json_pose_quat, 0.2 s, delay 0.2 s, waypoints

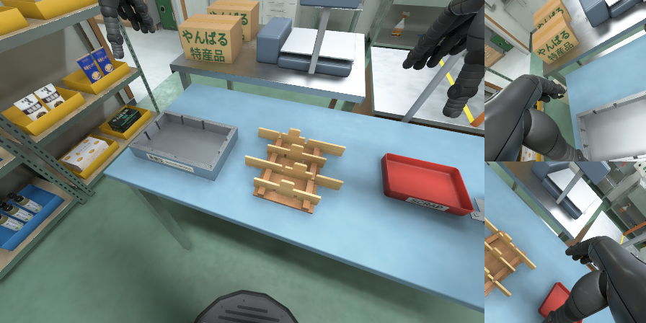R 440 -205 305, 0 0 -100, 100 0 0, 96, tips 15 -12 123, 21 106 124, 4 106 125, -13 107 122, -28 104 102. L 533 268 315, 0 0 -100, -100 0 0, 96, tips 15 12 123, 21 -106 124, 4 -106 125, -13 -107 122, -28 -104 102. Base. Camera 155 9 450, 62 11 -78, 14 -99 -3
{"right": {"position": [0.440, -0.205, 0.305], "rotation": [0.000, 0.707, 0.707, 0.002], "gripper": 0.096, "thumb": [0.015, -0.012, 0.123], "index": [0.021, 0.106, 0.124], "middle": [0.004, 0.106, 0.125], "ring": [-0.013, 0.107, 0.122], "little": [-0.028, 0.104, 0.102]}, "left": {"position": [0.533, 0.268, 0.315], "rotation": [0.002, -0.707, 0.707, -0.001], "gripper": 0.096, "thumb": [0.015, 0.012, 0.123], "index": [0.021, -0.106, 0.124], "middle": [0.004, -0.106, 0.125], "ring": [-0.013, -0.107, 0.122], "little": [-0.028, -0.104, 0.102]}, "base": [0.000, 0.000, 0.000]}

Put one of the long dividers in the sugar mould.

{"right": {"position": [0.450, -0.201, 0.301], "rotation": [-0.001, 0.707, 0.707, -0.001]}, "left": {"position": [0.543, 0.272, 0.308], "rotation": [-0.001, -0.707, 0.707, 0.000]}, "base": [0.067, 0.024, 0.000]}
